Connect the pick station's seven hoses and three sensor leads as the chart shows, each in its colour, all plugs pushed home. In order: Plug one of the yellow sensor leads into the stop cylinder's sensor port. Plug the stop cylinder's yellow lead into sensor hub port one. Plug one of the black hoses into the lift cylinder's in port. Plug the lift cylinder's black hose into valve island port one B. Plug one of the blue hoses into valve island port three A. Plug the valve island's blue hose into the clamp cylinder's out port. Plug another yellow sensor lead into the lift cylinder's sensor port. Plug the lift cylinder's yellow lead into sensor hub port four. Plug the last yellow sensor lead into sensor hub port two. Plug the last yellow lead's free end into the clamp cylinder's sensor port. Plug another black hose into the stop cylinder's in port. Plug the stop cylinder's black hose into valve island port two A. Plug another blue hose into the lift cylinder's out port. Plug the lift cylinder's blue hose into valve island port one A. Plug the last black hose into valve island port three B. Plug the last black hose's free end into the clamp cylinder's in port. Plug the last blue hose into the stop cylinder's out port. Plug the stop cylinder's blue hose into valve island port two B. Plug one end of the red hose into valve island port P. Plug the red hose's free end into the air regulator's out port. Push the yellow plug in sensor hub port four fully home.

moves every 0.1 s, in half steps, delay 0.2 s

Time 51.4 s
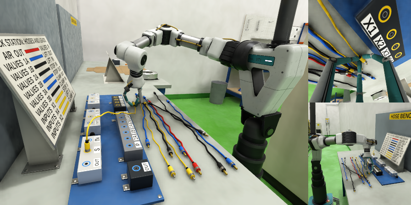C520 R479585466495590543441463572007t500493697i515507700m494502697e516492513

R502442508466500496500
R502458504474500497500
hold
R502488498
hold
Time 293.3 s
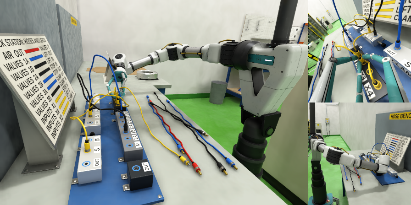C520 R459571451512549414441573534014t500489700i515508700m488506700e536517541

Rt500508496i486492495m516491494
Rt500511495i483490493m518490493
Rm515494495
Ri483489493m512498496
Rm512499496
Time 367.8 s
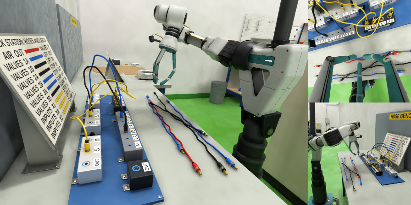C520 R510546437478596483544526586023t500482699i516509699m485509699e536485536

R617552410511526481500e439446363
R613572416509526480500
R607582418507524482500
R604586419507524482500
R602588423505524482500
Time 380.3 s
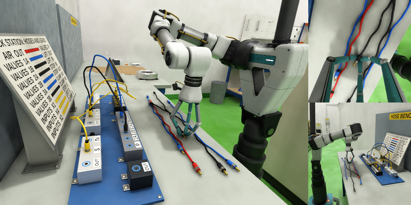C520 R535586397499600506599500516009t500483700i504506698m493506697e508481470

Rt500498500i503501500m497501500
Rt500496500i508503501m494502501
Ri509503501m493502501
Rt500500499i507502501m494502502
Rt500502500i504501501
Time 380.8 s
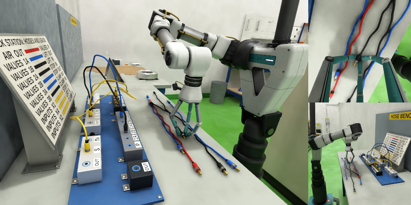C520 R535586397499600506599500516020t500479700i511509698m488508698e508481470

R502494500t500501500m498501501
R502484500i502500500
R502470498i501500500
R502456498m499500500
R504452498
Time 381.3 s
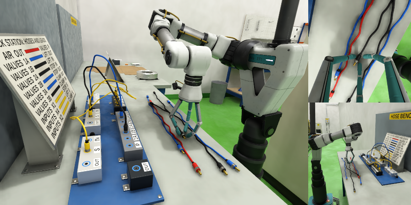C520 R535586397499600506599500516027t500479700i517510699m483510699e508481470

R502462498
hold
hold
hold
hold
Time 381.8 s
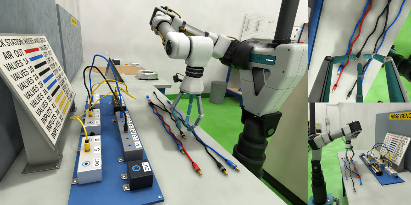C520 R535578397499600506599500516027t500479700i517510699m483510699e509478472

R506472494t500501500i499500500m501500500
R509444488t500506498i494496498m507496498
R511406479t500502500i499499500m501499500
R518384469500498500500t500504499i495497499m505497499e524444497
R529388441498496500500t500498501i502501501m498502501
R543410414496494500500
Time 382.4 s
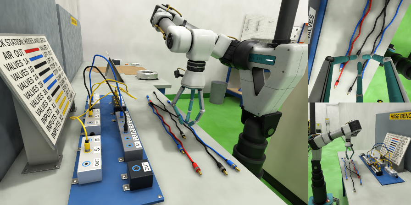C520 R536571396499600506599500516019t500483698i514508698m487508698e511475472

R556444389496492498500t500498501m497502501
R563474373496490498500
R565504369494490498500
R565528373494490500500
R558562387494492500500
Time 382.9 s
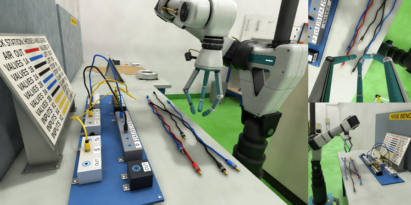C520 R543555379499600504598500520023t500482700i515509699m485509699e515466458

R549588405494494500500
R536600428e508550418
R527598451496496500500
R518580471
R511560485498498500500
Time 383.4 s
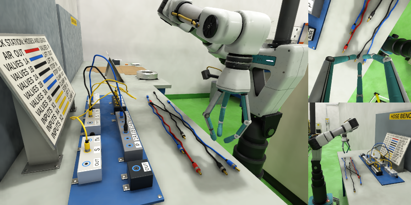C520 R554567357500600502597500525023t500482700i516509699m485509699e518473434

R507536490
hold
hold
hold
hold
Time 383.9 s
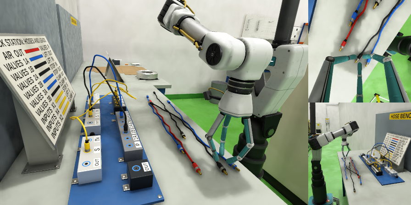C520 R556579353500600501597500526023t500482700i516509699m485509699e518479428

R504506498500504500500t500498500i502501500m498501500
R506516496500508500500
R506526496500510500500
R506530496500510500500
R504530496
R504526498
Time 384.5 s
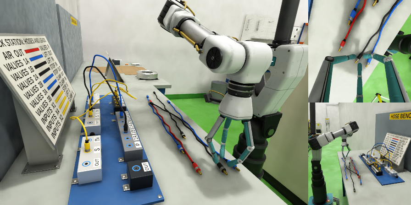C520 R556582353500600500597500523027t500480700i517510699m483510699e519480427

R504520498
R502516498
hold
hold
hold
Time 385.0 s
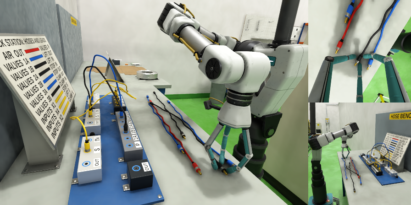C520 R557587352500600500598500520027t500480700i517510699m483510699e518482426

Rt500505500i496498500m503497500
hold
Rt500505500m503497500
R504504500500500500500t500505500i496498500m504498500
R504504500t500499500i501500500
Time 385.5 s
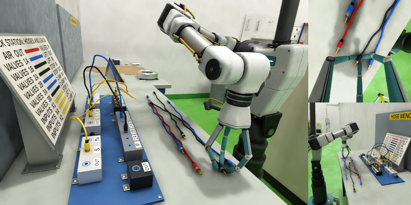C520 R556587352500600500598500520021t500483699i515509699m485509699e518482426

Rt500503499i497498499m503498499
Rt500510497i489494496m509494496
Rt500516494i482489492m516490493
R502502502492500498500t500517494i482487492m516490493
R502500506476500495500i486487493m510490495
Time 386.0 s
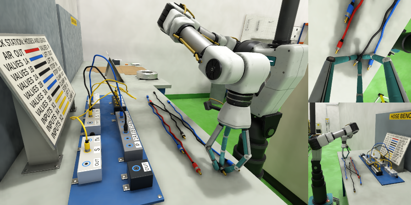C520 R556587352500600500598500520016t500485699i512508699m489507698e518482426

R501498510462500492500i494488497m506488497
R499498514452500489500i494487497
R499500514449500487500i495487496m506487496
R499500514449500487500
R499500514449500487500i496486496m505486495
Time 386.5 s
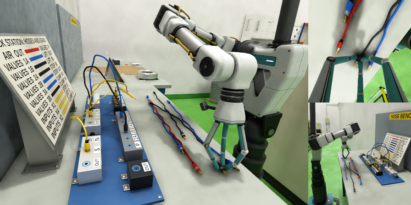C520 R556587352503599483598501520008t500486698i505507697m495507697e514483436

R501500512449500489500e468538610
R501502512449500489500e472550611
R503502510449500489500t500518494i498487497m504487496e476560609
R504498508458500490500e483562591
R504490506472500493500i499487497m503488497e493536562
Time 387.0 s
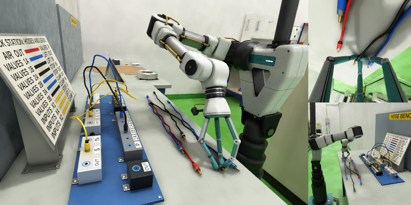C520 R556586353510586450598500520007t500484699i505505696m494505697e506489458

R502474500494500498500t500519493i500486498m502488497
R502456494512500503500
R505442490526500507500
R505438488534500508500m501487497
R506448492532498508500e520432459
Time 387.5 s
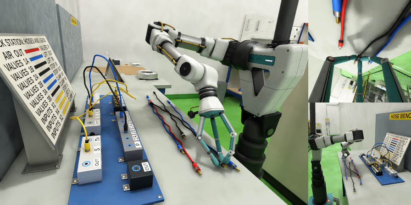C520 R556583353513576436598500520007t500484699i506505697m494504697e505493469

Re515458473
R504484498
hold
hold
hold
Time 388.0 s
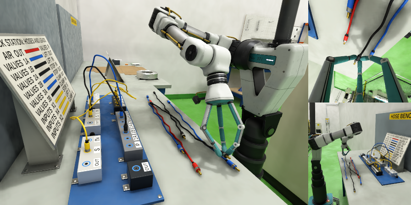C520 R557575353510586451598500520008t500483699i506504697m494504696e509480460

R490474499504496500500t500528488i495484495m504485496
R476446499510490503500t500535485i488480491m512481492
R456408498518484505500t500532486i487479490m512480491
R444380497524476507500t500530487i488478490m512479491
R436362499528474507500m511479492
